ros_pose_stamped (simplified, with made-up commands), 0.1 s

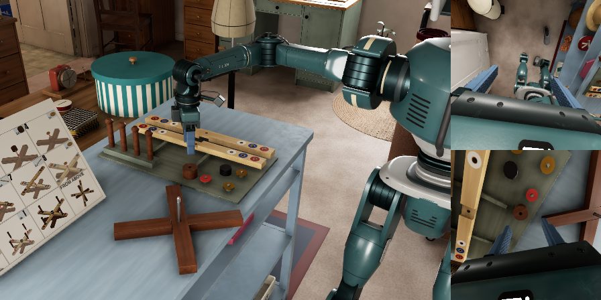R 288 -603 974, 1 1 -100, 68 73 1, 61. L 315 157 1265, 0 0 -100, 0 -100 0, 110. Base. Camera 1158 112 1604, -72 -49 -50, -57 82 2
right_pose: {position: {x: 0.2882, y: -0.6028, z: 0.9743}, orientation: {x: 0.367, y: 0.930, z: 0.005, w: 0.001}}
right_gripper: {position: 0.0614}
left_pose: {position: {x: 0.3152, y: 0.1567, z: 1.2646}, orientation: {x: -1.000, y: 0.000, z: 0.000, w: 0.000}}
left_gripper: {position: 0.1100}
base: {forward: 0.0000, left: 0.0000, turn_left: 0.000}

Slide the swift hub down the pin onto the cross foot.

right_pose: {position: {x: 0.2771, y: -0.6100, z: 0.9575}, orientation: {x: 0.332, y: 0.943, z: 0.005, w: 0.000}}
left_pose: {position: {x: 0.3155, y: 0.1569, z: 1.2643}, orientation: {x: -1.000, y: 0.000, z: 0.000, w: 0.000}}
base: {forward: 0.0002, left: -0.0002, turn_left: -0.001}
